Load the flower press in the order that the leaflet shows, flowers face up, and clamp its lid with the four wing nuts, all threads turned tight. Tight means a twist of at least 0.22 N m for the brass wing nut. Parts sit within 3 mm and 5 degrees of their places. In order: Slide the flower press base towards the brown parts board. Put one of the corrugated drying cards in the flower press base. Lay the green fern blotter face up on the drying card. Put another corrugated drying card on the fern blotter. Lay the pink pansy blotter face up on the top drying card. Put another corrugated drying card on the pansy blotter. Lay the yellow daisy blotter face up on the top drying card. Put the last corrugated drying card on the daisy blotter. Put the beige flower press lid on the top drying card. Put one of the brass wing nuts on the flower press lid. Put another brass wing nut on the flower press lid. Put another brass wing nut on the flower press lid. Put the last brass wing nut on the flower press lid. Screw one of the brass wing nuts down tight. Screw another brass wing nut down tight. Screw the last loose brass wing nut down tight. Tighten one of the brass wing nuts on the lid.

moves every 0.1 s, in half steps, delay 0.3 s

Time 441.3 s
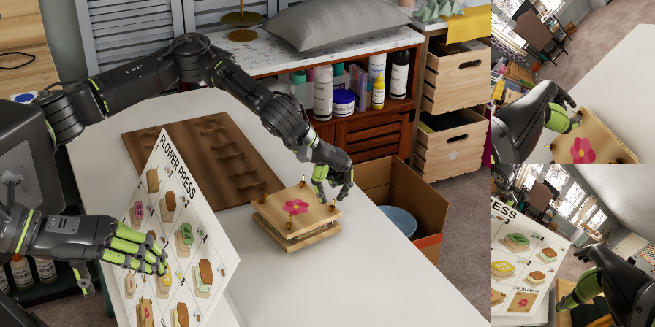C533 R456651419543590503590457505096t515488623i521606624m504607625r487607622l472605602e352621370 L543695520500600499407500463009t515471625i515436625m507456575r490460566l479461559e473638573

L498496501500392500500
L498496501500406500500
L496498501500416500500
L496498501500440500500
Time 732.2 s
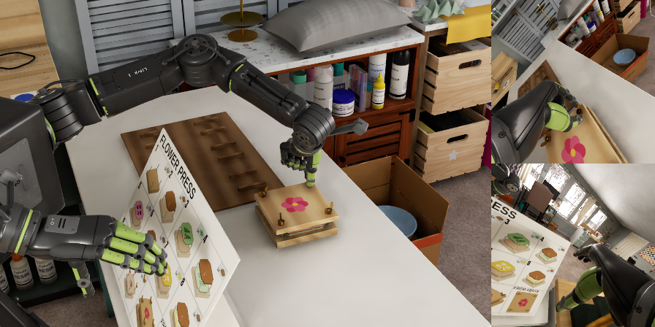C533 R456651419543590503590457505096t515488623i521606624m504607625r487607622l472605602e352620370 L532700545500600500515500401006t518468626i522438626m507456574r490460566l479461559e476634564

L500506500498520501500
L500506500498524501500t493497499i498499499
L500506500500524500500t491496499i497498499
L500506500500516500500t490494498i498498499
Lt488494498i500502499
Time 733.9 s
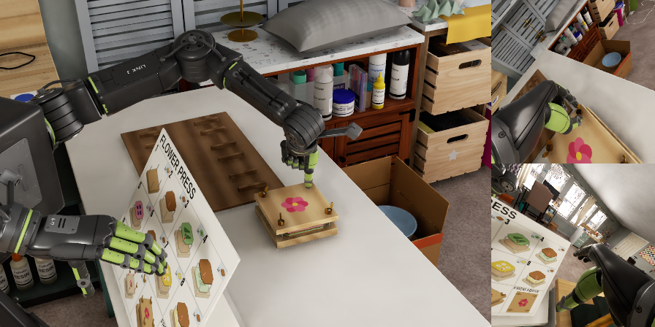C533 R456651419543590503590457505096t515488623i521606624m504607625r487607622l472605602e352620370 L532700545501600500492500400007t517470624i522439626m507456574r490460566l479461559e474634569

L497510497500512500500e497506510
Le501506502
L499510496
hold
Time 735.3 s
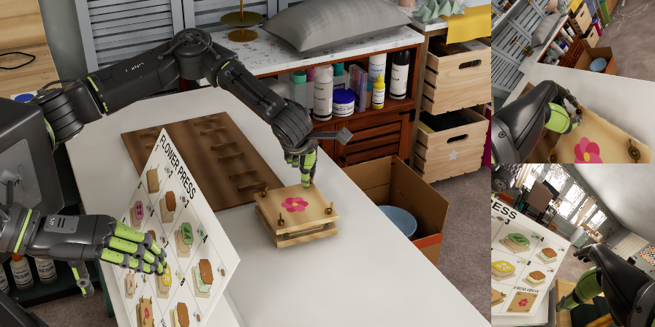C533 R456651419543590503590457505096t515488623i521606624m504607625r487607622l472605602e352620370 L532700545501600500475501403006t516469624i522439626m507456574r490460566l479461559e472635573

hold
hold
hold
hold
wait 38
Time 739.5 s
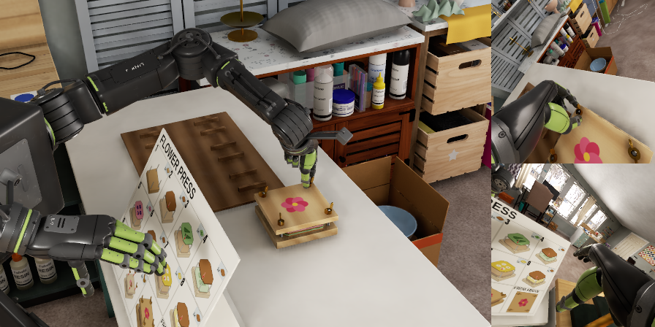C533 R456651419543590503590457505096t515488623i521606624m504607625r487607622l472605602e352620370 L532700545501600500475501403006t516469624i522439626m507456574r490460566l479461559e472635573

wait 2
L497502499499472503500t493497500i499500500
L499492498498442501500t496499500
L499486498500432500500t501501500i500499500
L497480499500436500500t502503500i501498500e516502452
L497478499500450500500t503502500i500497500
L499476498500468500500t500501500i497497500
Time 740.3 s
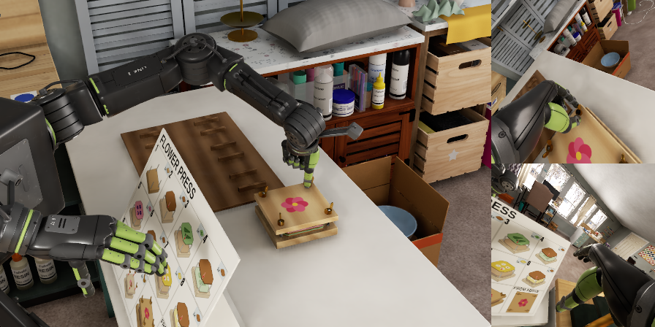C533 R456651419543590503590457505096t515488623i521606624m504607625r487607622l472605602e352620370 L533699545500600500509500400006t513468624i521439626m507456574r490460566l479461559e476636566

L498480494500492500500i496498500
L495482491500514500500i496499500
L489480480500538500500i496500500
L484478472500558500500
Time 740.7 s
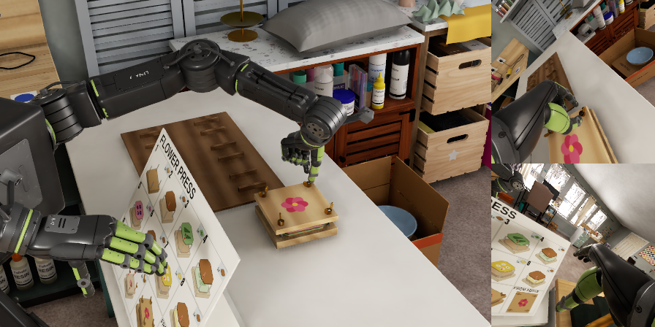C533 R456651419543590503590457505096t515488623i521606624m504607625r487607622l472605602e352620370 L532695544500600500531500405009t515470624i519435626m507456574r490460566l479461559e477636560

L480484465500574500500e481476538
L478490461500582500500e478478541
L477496457500586500500e479486543
L475498458498586501500e478498548
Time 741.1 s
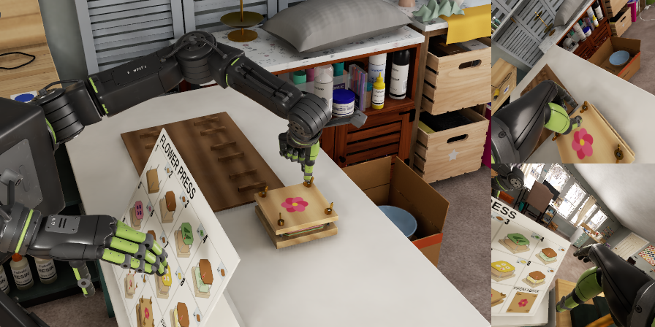C533 R456651419543590503590457505096t515488623i521606624m504607625r487607622l472605602e352620370 L530692539500600500494500400010t515471624i515435626m507456574r490460566l479461559e474632567

L476498460498586501500e476500548
L478498459500584500500
L477498457500584500500e479522549
L477498457498586501500e477532552
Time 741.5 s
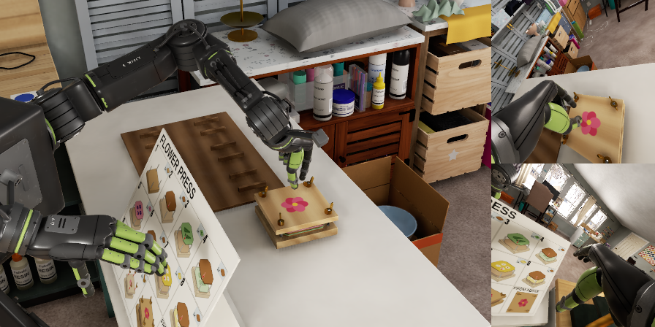C533 R456651419543590503590457505096t515488623i521606624m504607625r487607622l472605602e352620370 L525691529500600500429500430010t515471624i515435626m507456574r490460566l479461559e469630577

L476500462498586501500e476526546
L476498462498586501500
L476500462500584500500
L479502463500580500500
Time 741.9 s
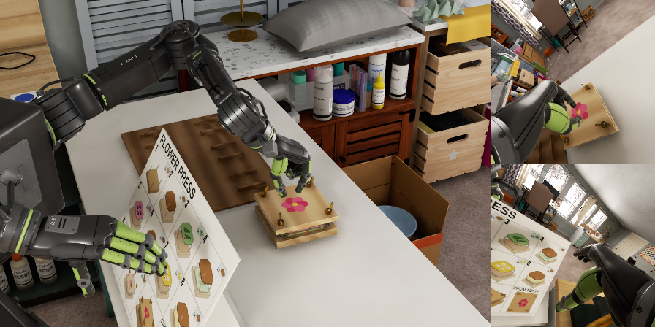C533 R456651419543590503590457505096t515488623i521606624m504607625r487607622l472605602e352620370 L521691521500600500402500478010t515471624i515435626m507456574r490460566l479461559e465635586

L483508468498568501500
L487514475498552501500
L491518486498532501500
L494516494498516501500
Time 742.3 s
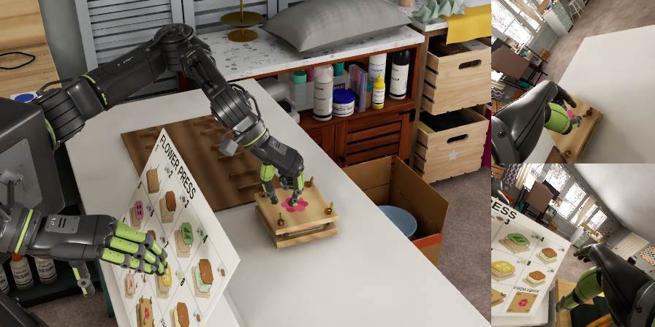C533 R456651419543590503590457505096t515488623i521606624m504607625r487607622l472605602e352620370 L516692513500600501407500536010t515471624i515435626m507456574r490460566l479461559e461639592

L497508499
L498502501
hold
L497498499
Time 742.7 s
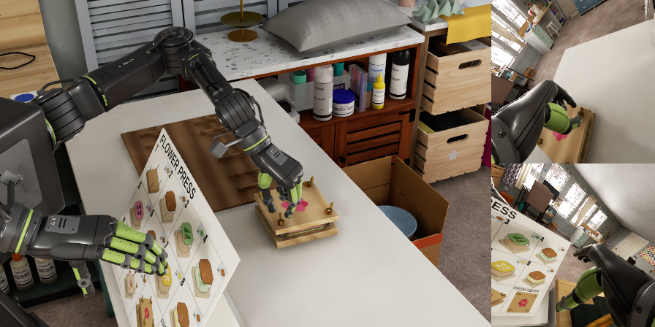C533 R456651419543590503590457505096t515488623i521606624m504607625r487607622l472605602e352620370 L515695511500600500414500550010t515471624i515435626m507456574r490460566l479461559e461641593

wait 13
Lt500497500i502501499
Li503504499
Li503503500
Li503502500
Li503501500
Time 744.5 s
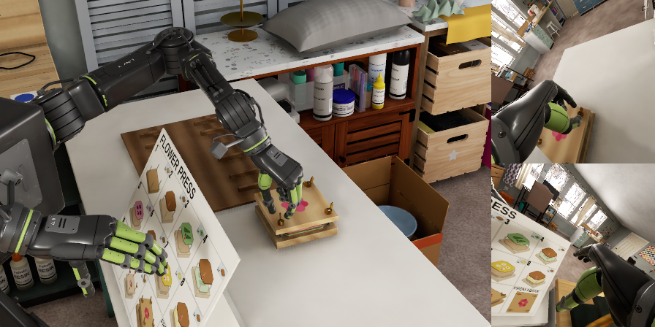C533 R456651419543590503590457505096t515488623i521606624m504607625r487607622l472605602e352620370 L515695511500600500413500550007t515469624i517437625m507456574r490460566l479461559e461641593

hold
hold
hold
hold
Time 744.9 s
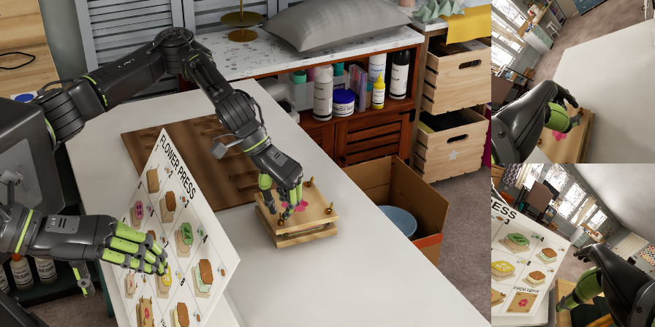C533 R456651419543590503590457505096t515488623i521606624m504607625r487607622l472605602e352620370 L515695511500600500413500550005t515468624i521439625m507456574r490460566l479461559e461641593

L503498503500476500500e506490492
L507502508500456500500
L504510507499466498500
L499518503499492498500
L497514499500532500500
L499506498502566499500
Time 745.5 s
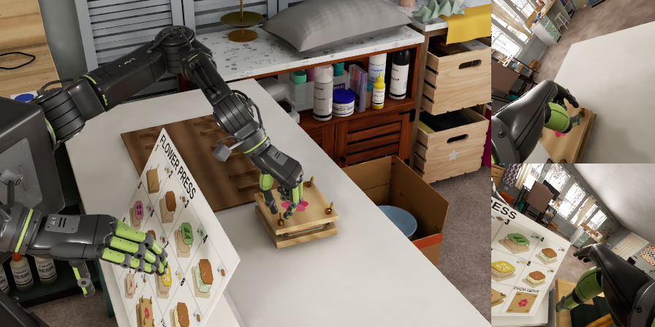C533 R456651419543590503590457505096t515488623i521606624m504607625r487607622l472605602e352620370 L516697512500600499405500531005t515468624i521439625m507456574r490460566l479461559e462639591

L500500500500576500500
L500498500499572498500e492504509
L502498499499554498500
L500500500499536498500t499499500
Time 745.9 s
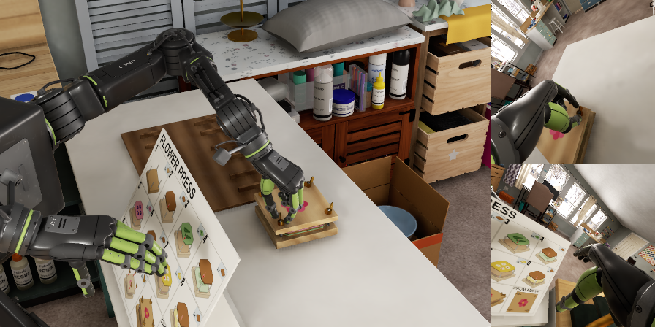C533 R456651419543590503590457505096t515488623i521606624m504607625r487607622l472605602e352620370 L516699512500600500423499564005t515468624i521439625m507456574r490460566l479461559e460642594

L500502500500518500500t498497500
L500500500500506500500t497495499i500502500
Lt495494499
Lt494492498i500503500
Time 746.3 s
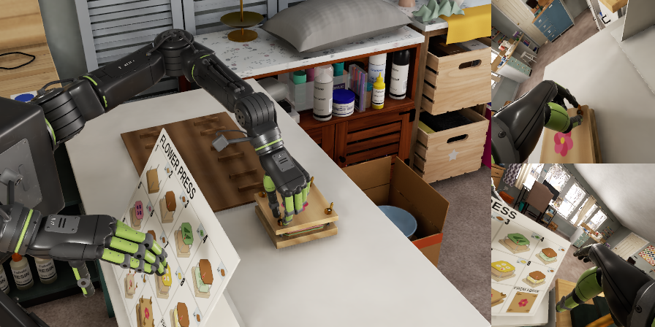C533 R456651419543590503590457505096t515488623i521606624m504607625r487607622l472605602e352620370 L516699511500600500445500583007t518469625i521438625m507456574r490460566l479461559e460643594

Lt493492498i500504500
L500502500500502500500
L500504500500510500500
L500508500500520500500
L500508500500526500500t493498498i501498499
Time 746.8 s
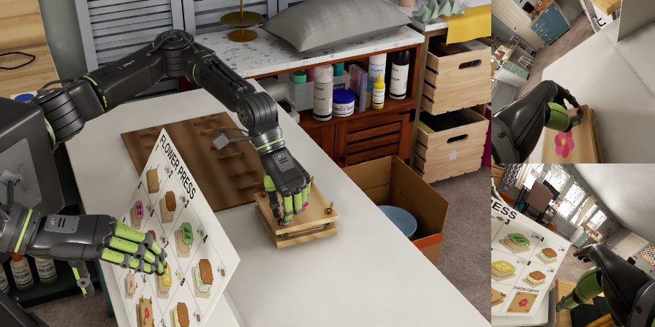C533 R456651419543590503590457505096t515488623i521606624m504607625r487607622l472605602e352620370 L516699511500600500445500584006t518468625i521439626m507456574r490460566l479461559e460643594

L500506500500524500500t491497498i502495500
L497506499503516501500t490496497i503494500
Lt487495497i503499499
Lt486494497i503503499
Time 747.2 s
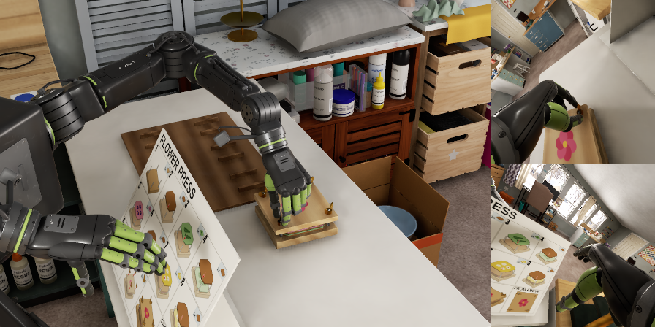C533 R456651419543590503590457505096t515488623i521606624m504607625r487607622l472605602e352620370 L516699511500600499459501591007t520469625i520437626m507456574r490460566l479461559e461644593

L499504498500502500500t485494498i502507499
hold
hold
hold
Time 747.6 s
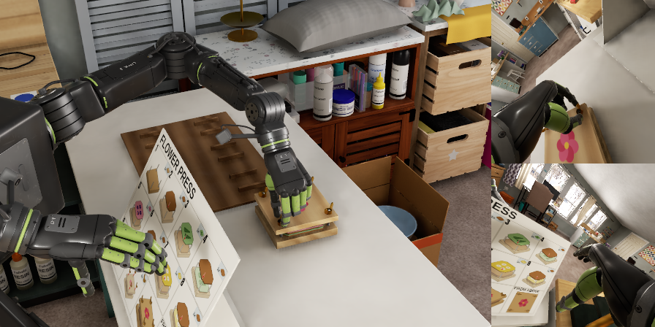C533 R456651419543590503590457505096t515488623i521606624m504607625r487607622l472605602e352620370 L516699511500600500461500592007t518468624i522437625m507456574r490460566l479461559e461644593

hold
hold
hold
hold
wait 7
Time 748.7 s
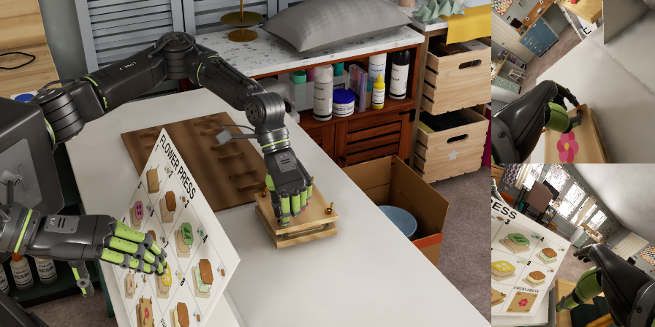C533 R456651419543590503590457505096t515488623i521606624m504607625r487607622l472605602e352620370 L516699511500600499461501592007t518469624i522438626m507456574r490460566l479461559e461644593

hold
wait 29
L497500499500472500500t494498500i499501500
L497494499501442502500t499500500i500501500
L497488499500432500500t501502500i500497500e493482504
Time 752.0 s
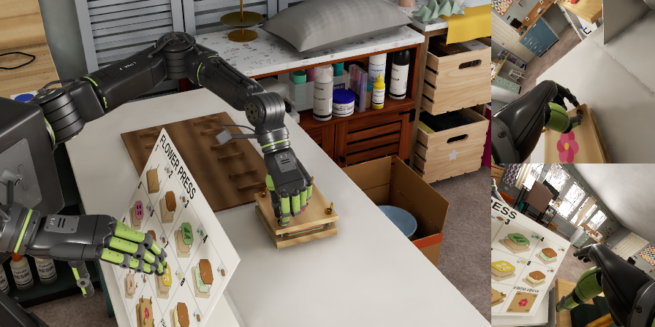C533 R456651419543590503590457505096t515488623i521606624m504607625r487607622l472605602e352620370 L516699511500600500458500591007t517469624i523438626m507456574r490460566l479461559e461644593

L497482499500436500500t502505500i501495500e499478496
L495478497499450498500t501511500i501489501
L493476498500466500500t499522500i498478501
L495474497500484500500t498521500i495480500
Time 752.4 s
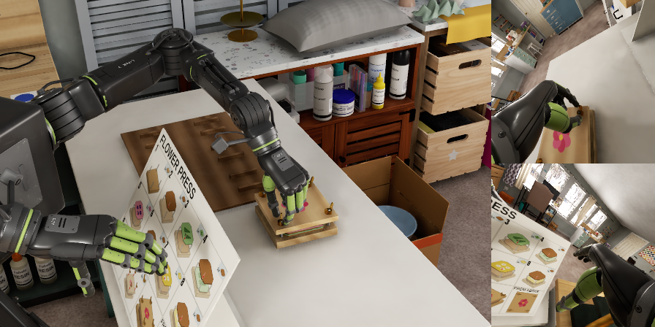C533 R456651419543590503590457505096t515488623i521606624m504607625r487607622l472605602e352620370 L516697511500600500421500561011t517472625i523434626m507456574r490460566l479461559e460640594

L497472499499494498500
L496458499496498493500i495495499
L496440501493498485500
L494426502487496475500
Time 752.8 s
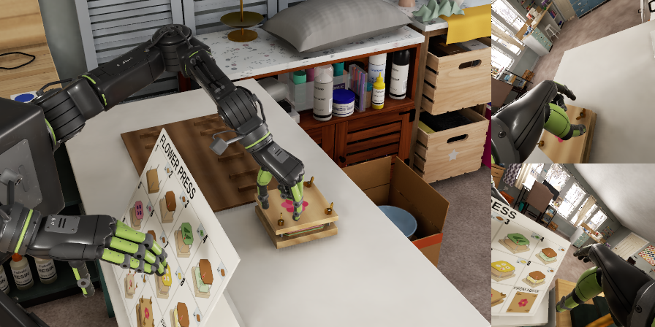C533 R456651419543590503590457505096t515488623i521606624m504607625r487607622l472605602e352620370 L516693511501600499414501552043t515493625i519414626m507456574r490460566l479461559e460639593

L492418503482494466500
L490424501480492465500i499500500
L492438501480492467500
L494458500485496475500
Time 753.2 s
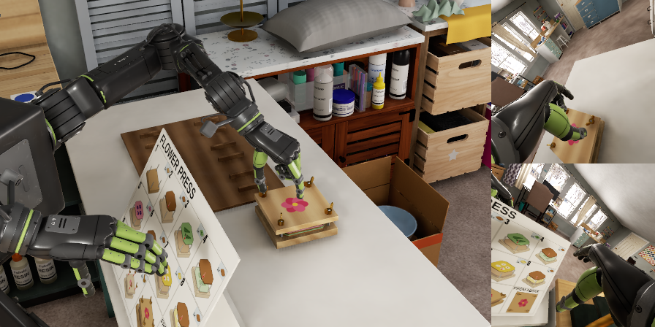C533 R456651419543590503590457505096t515488623i521606624m504607625r487607622l472605602e352620370 L516678511518598490415521548045t515495625i516412626m507456574r490460566l479461559e455641599

L496474501490498484500
L498486501
hold
hold
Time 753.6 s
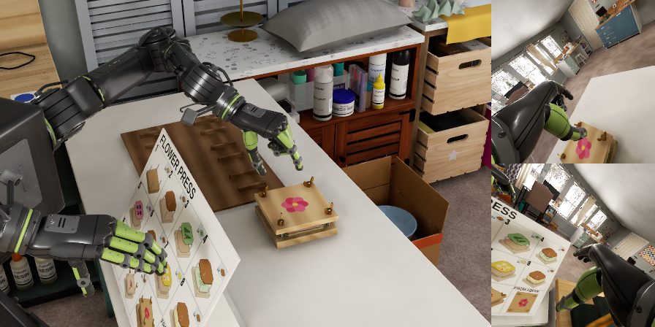C533 R456651419543590503590457505096t515488623i521606624m504607625r487607622l472605602e352620370 L515668511537591481419542541046t515495625i515412626m507456574r490460566l479461559e451644603

hold
hold
hold
L500500500
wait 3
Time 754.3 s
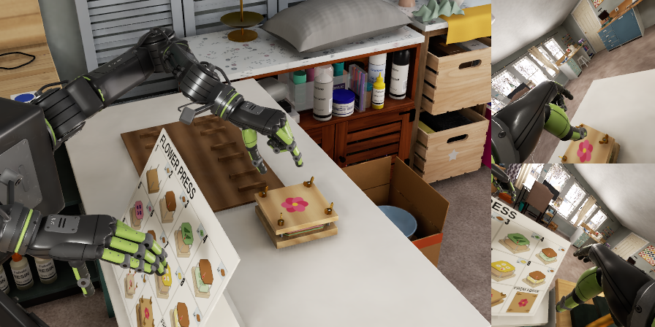C533 R456651419543590503590457505096t515488623i521606624m504607625r487607622l472605602e352620370 L515668512538591480419542541046t515495625i515412626m507456574r490460566l479461559e451644603

hold
hold
hold
hold
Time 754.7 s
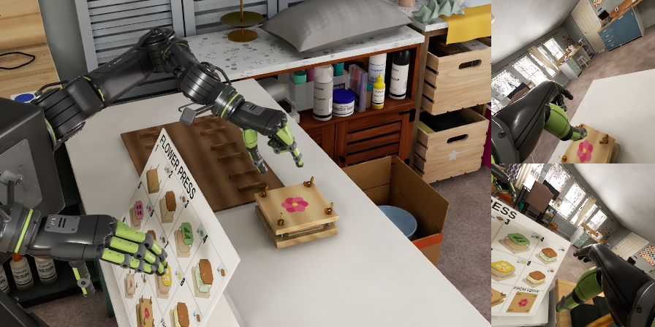C533 R456651419543590503590457505096t515488623i521606624m504607625r487607622l472605602e352620370 L515668512538591480419542541046t515495625i515412626m507456574r490460566l479461559e451644603

hold
hold
hold
hold
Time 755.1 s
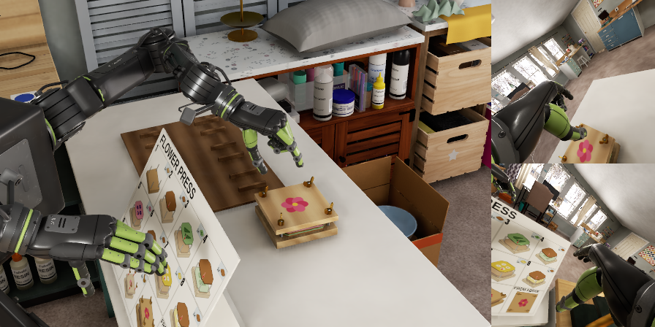C533 R456651419543590503590457505096t515488623i521606624m504607625r487607622l472605602e352620370 L515668512538591480419542541046t515495625i515412626m507456574r490460566l479461559e451644603

done
